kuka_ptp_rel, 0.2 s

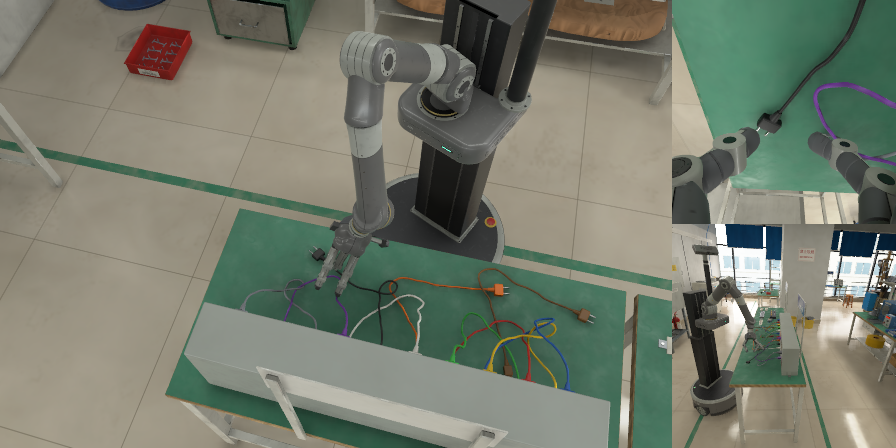R joints 11 42 24 125 -93 43 45, 522 -17 882, 18 -34 -93, 90 45 1, 47, tips 0 -36 176, 30 125 157, 0 34 178, -30 125 157. Torso joints 843. Base. Camera 1091 554 2471, -35 -35 -87, -64 77 -5

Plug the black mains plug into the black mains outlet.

PTP_REL {A1 2.26, A2 4.48, A3 -1.17, A4 -5.17, A5 3.20, A6 2.21, A7 2.22}
GRIP(47.3)
